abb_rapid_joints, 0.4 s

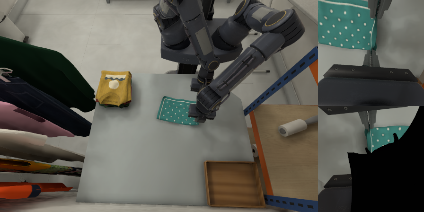R joints -28 48 3 117 97 -32 -69, 432 -27 64, 38 -4 -93, -10 -99 0, 3. L joints -16 67 18 71 -41 60 -135, 534 -41 63, 0 1 -100, 11 99 1, 2. Torso joints 535. Base. Camera 817 -208 817, -42 -3 -91, -3 100 -2
T_ROB_R: MoveAbsJ [-27.6,48.1,3.1,117.3,96.6,-32.0,-69.4], vmax, fine, tool0;
T_ROB_R: g_MoveTo 3.3;
T_ROB_L: MoveAbsJ [-15.9,66.6,18.0,70.9,-41.3,60.5,-135.5], vmax, fine, tool0;
T_ROB_L: g_MoveTo 2.3;
Set_torso [535.0];
Set_base [0.0,0.0,0.0];

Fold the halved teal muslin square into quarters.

T_ROB_R: MoveAbsJ [-24.3,41.5,4.0,120.6,99.2,-30.4,-74.3], vmax, fine, tool0;
T_ROB_R: g_MoveTo 0.0;
T_ROB_L: MoveAbsJ [-19.9,66.7,18.3,67.3,-40.5,65.6,-134.1], vmax, fine, tool0;
T_ROB_L: g_MoveTo 4.6;
Set_base [0.0,-0.1,0.0];
